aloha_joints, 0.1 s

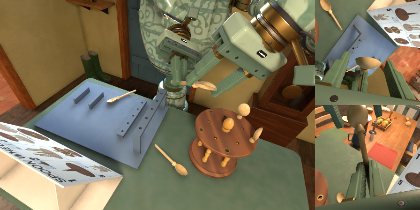R joints 127 -15 -129 103 -165 67 88, 489 146 334, 84 38 -38, 53 -74 43, 8. L joints 82 41 -54 79 137 -117 -73, 541 209 380, 9 -50 -86, 47 -74 48, 57. Torso joints 468. Camera 833 224 581, -68 -25 -69, -41 91 6
[1.440, 0.708, -0.934, 1.373, 2.384, -2.040, -1.267, 0.52, 2.225, -0.258, -2.248, 1.805, -2.872, 1.164, 1.528, 0.07, 0.468]

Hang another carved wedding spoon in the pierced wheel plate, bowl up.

[1.441, 0.708, -0.935, 1.369, 2.386, -2.042, -1.267, 0.22, 2.225, -0.258, -2.248, 1.805, -2.872, 1.164, 1.529, 0.00, 0.468]
